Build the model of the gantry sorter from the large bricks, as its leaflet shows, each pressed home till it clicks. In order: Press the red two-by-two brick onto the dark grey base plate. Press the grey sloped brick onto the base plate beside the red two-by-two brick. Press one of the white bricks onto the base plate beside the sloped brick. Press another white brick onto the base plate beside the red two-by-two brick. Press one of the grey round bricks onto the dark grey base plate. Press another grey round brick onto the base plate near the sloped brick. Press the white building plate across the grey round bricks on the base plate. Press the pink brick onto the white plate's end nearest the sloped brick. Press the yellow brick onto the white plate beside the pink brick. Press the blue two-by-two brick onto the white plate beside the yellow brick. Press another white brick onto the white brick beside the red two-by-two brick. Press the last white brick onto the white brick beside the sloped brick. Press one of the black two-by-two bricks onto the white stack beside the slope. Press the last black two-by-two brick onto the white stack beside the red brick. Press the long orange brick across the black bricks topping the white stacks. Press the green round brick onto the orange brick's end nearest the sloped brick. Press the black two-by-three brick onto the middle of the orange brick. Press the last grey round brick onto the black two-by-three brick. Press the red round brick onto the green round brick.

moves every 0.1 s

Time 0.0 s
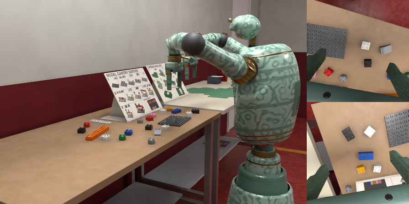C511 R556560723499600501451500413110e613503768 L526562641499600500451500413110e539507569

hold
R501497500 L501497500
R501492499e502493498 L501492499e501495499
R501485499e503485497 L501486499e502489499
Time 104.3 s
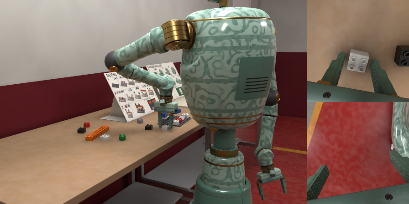C511 R650698618524596484404521481110e645574639 L515612636499600499411500546046e457526606

hold
hold
L500499500500500499472
hold
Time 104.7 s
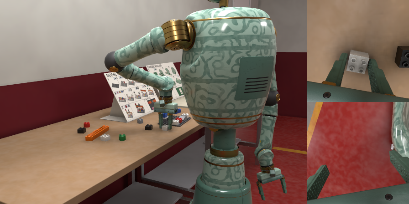C511 R650698618524596484404521481110e645574639 L515612636500600500411501546031e457526606

hold
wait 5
L501500500
hold
L501500499
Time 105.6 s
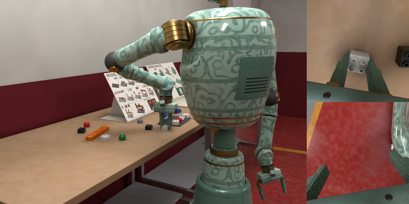C511 R650698618524596484404521481110e645574639 L515612637500600500411500546030e457526606

hold
hold
L503488505500499500500
L508477512
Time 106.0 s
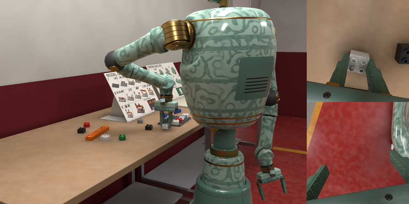C511 R650698618524596484404521481110e645574639 L516609638500600500411500545030e457525606

L516474523500499500500
L521476532
L523478535500498500500
L522483532
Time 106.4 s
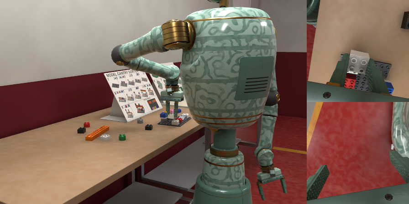C511 R650698618524596484404521481110e645574639 L524600649500600500410501544030e463520618

L517493524500499500500
L511502516
L505504507
hold
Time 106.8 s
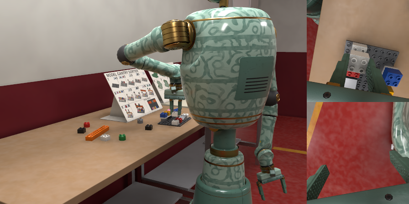C511 R650698618524596484404521481110e645574639 L529599657500600499410501543030e469519624

hold
hold
L499507499
L499514499
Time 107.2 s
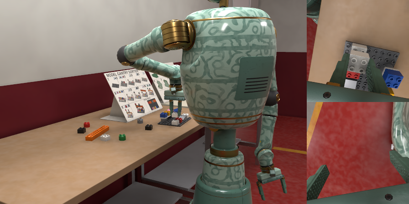C511 R650698618524596484404521481110e645574639 L529601656500600499410501543030e469520624

L500513499
L500509499
L500506500
L500505500
